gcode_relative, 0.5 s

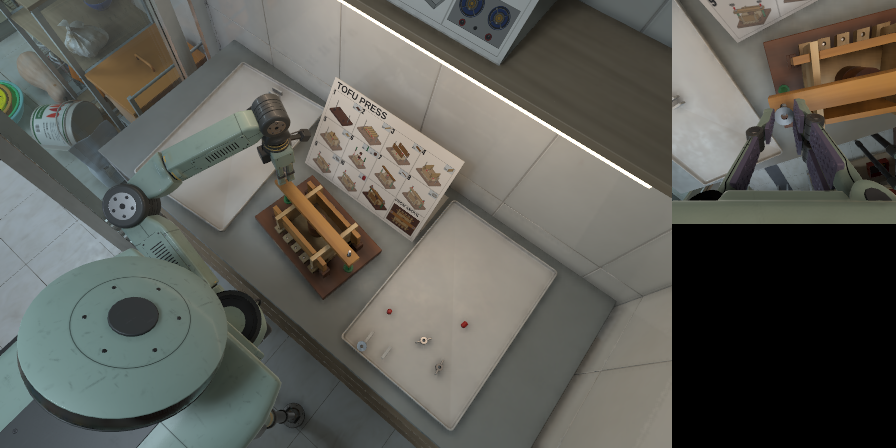R 598 206 191, 0 0 -100, -40 -92 0, 24. Base. Camera 234 -267 1212, 31 24 -92, 63 -77 1

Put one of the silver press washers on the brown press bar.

G91 G1 X-0.4 Y0.5 Z-11.1 A0.0 B0.0 C0.0 S17.9
